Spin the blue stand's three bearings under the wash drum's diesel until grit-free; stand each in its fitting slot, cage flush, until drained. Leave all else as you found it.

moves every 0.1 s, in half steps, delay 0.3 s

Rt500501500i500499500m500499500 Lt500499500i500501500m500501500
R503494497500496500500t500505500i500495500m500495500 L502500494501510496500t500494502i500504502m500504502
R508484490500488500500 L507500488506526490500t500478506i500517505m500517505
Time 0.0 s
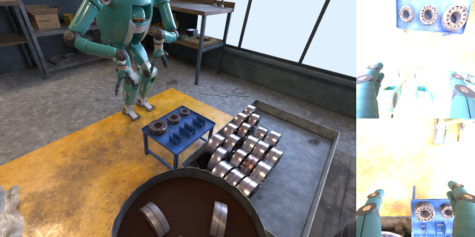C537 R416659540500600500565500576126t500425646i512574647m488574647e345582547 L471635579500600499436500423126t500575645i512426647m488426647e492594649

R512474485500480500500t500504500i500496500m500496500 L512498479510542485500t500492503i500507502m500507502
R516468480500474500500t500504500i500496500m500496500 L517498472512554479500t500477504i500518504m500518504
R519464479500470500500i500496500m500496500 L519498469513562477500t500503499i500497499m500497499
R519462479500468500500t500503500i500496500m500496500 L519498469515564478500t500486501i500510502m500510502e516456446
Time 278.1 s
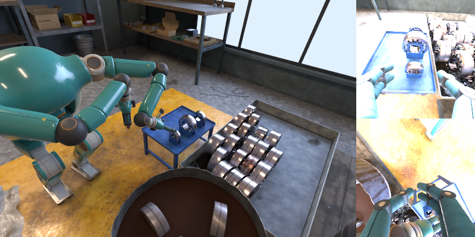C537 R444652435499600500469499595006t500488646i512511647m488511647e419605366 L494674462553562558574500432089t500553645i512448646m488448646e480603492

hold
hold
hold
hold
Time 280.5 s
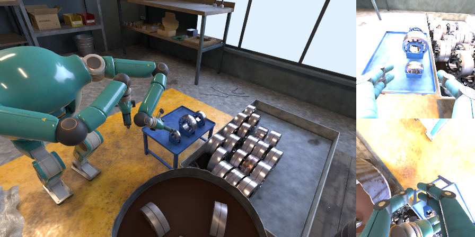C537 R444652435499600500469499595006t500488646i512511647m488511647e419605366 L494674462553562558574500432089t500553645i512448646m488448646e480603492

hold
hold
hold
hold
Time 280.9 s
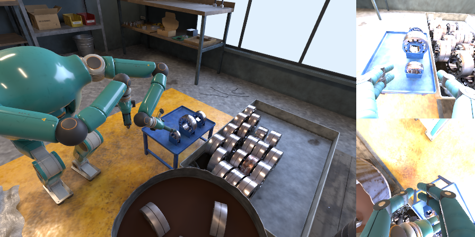C537 R444652435499600500469499595006t500488646i512511647m488511647e419605366 L494674462553562558574500432089t500553645i512448646m488448646e480603492

hold
hold
hold
hold
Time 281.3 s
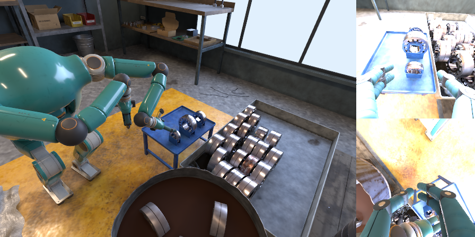C537 R444652435499600500469499595006t500488646i512511647m488511647e419605366 L494674462553562558574500432089t500553645i512448646m488448646e480603492

hold
hold
hold
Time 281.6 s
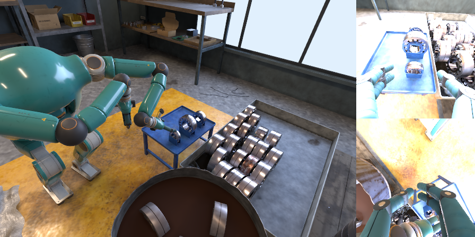C537 R444652435499600500469499595006t500488646i512511647m488511647e419605366 L494674462553562558574500432089t500553645i512448646m488448646e480603492

hold
hold
hold
hold
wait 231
done
